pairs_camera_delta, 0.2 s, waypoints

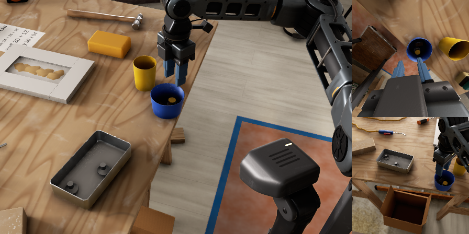R -2 -110 1066, -3 71 71, -63 -56 54, 37. Camera 1690, 4 -70 -71

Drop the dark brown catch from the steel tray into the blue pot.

done
